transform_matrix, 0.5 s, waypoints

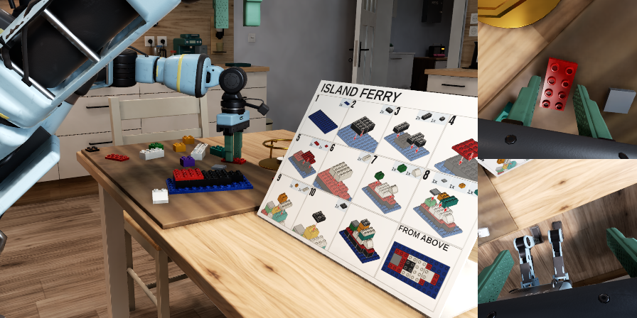R 419 -199 371, 0 0 -100, 0 -100 0, 110. L 619 360 32, 0 0 -100, -73 -68 0, 40. Base. Camera 190 -823 341, 34 91 -25, 94 -35 0
right matrix: 1.000 0.000 0.000 0.419 0.000 -1.000 0.000 -0.199 0.000 0.000 -1.000 0.371; gripper: 0.110
left matrix: 0.684 -0.729 0.002 0.619 -0.729 -0.684 -0.004 0.360 0.004 0.001 -1.000 0.032; gripper: 0.040
base: 0.000 0.000 0.000

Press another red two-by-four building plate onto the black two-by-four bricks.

left matrix: 0.684 -0.730 0.003 0.619 -0.730 -0.684 -0.004 0.360 0.005 0.000 -1.000 0.032; gripper: 0.013
